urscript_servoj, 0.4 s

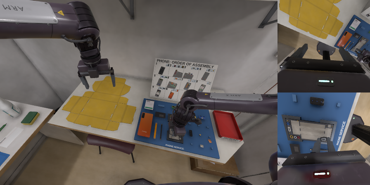R joints 82 58 -112 112 -64 -15 59, 384 -253 52, 0 0 -100, -99 14 0, 21. L joints 133 15 -131 88 -64 42 157, 536 111 339, 0 0 -100, 0 -100 0, 110. Torso joints 852. Base. Camera 135 -12 702, 67 -9 -74, -13 -99 0
servoj([1.4315, 1.0145, -1.9588, 1.9503, -1.1178, -0.2575, 1.0354]) # right
rq_move(206) # right
servoj([2.3222, 0.2678, -2.2913, 1.5321, -1.1234, 0.7334, 2.7359]) # left
rq_move(0) # left
set_torso([0.852])
set_base([0.000, 0.000, 0.0000])

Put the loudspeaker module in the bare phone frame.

servoj([1.3740, 0.9624, -1.9374, 1.9455, -1.1108, -0.2976, 1.2819]) # right
rq_move(213) # right
set_base([0.000, 0.000, -0.0005])
